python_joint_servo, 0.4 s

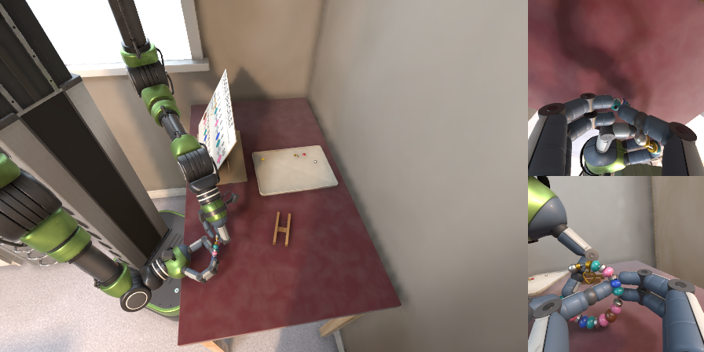R joints 9 0 29 110 -89 -65, 433 -99 64, 91 38 15, 39 -92 -5, 6, tips 0 -12 129, 12 11 130, -12 11 130. L joints -37 -11 93 1 -33 -171, 396 -41 51, 6 -20 -98, 86 -49 15, 3, tips 0 11 129, 12 -11 132, -12 -8 130. Torso joints 755. Base. Camera 625 -303 732, -20 61 -77, 94 35 2
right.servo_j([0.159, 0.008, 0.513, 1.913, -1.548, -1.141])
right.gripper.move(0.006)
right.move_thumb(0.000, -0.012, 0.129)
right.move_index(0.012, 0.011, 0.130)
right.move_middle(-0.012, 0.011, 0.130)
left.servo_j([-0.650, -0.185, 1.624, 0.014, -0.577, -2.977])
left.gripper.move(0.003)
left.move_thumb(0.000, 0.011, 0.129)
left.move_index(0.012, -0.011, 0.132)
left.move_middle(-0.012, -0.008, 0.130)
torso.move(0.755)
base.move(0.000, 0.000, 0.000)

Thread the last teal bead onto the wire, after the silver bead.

right.servo_j([0.159, 0.008, 0.513, 1.913, -1.548, -1.140])
right.gripper.move(0.000)
right.move_thumb(0.000, -0.009, 0.128)
right.move_index(0.012, 0.007, 0.128)
right.move_middle(-0.012, 0.009, 0.129)
left.gripper.move(0.000)
left.move_thumb(0.000, 0.009, 0.129)
left.move_index(0.012, -0.007, 0.130)
